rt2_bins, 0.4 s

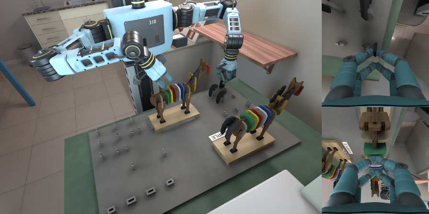R 412 -25 1025, -1 52 -85, -100 -1 0, 0, tips 18 -3 129, 19 6 129, -19 4 130, -19 -5 129. L 332 363 866, 0 -1 -100, -99 -15 0, 0, tips 18 7 130, 19 -8 131, -19 -4 130, -19 5 130. Base. Camera 922 -252 1419, -69 25 -68, 40 91 -7

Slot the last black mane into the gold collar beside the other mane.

0 128 128 128 128 128 128 255 128 128 128 128 128 128 128 128 128 128 128 128 129 121 180 128 128 145 255 128 128 128 128 128 128 128 128 128 128 128 128 128 128 128
